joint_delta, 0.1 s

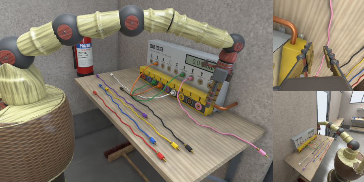R joints 44 66 4 36 5 80 36, 630 -551 113, -2 13 -99, -99 -15 0, 30. Torso joints 252. Base. Camera -183 -792 527, 69 58 -43, 66 -75 4

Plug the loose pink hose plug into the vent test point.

R502508496492501505498500 B500483500
